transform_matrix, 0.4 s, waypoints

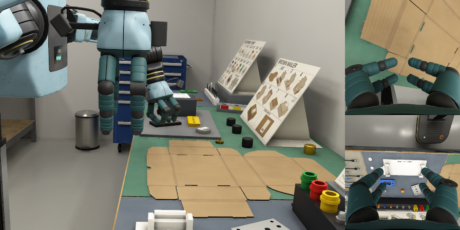R 294 -441 246, 0 0 -100, 0 100 0, 76, tips 19 -46 131, 19 46 131, -19 46 131, -19 -46 131. L 397 148 79, 27 -21 -94, 38 -87 30, 17, tips 19 17 109, 19 -16 109, -19 -16 109, -19 16 109. Base. Camera 315 -925 357, 9 97 -22, 100 -8 4
right matrix: -1.000 0.000 -0.002 0.294 0.000 1.000 0.003 -0.441 0.002 0.003 -1.000 0.246; gripper: 0.076; thumb: 0.019 -0.046 0.131; index: 0.019 0.046 0.131; middle: -0.019 0.046 0.131; ring: -0.019 -0.046 0.131
left matrix: 0.884 0.380 0.271 0.397 0.439 -0.874 -0.207 0.148 0.159 0.302 -0.940 0.079; gripper: 0.017; thumb: 0.019 0.017 0.109; index: 0.019 -0.016 0.109; middle: -0.019 -0.016 0.109; ring: -0.019 0.016 0.109
base: 0.000 0.000 0.000

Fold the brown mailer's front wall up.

right matrix: -1.000 0.000 -0.001 0.293 0.000 1.000 0.002 -0.441 0.001 0.002 -1.000 0.246
left matrix: 0.843 0.428 0.326 0.395 0.509 -0.830 -0.227 0.174 0.174 0.358 -0.918 0.052; thumb: 0.019 0.017 0.110; index: 0.019 -0.017 0.109; middle: -0.019 -0.017 0.109; ring: -0.019 0.017 0.109
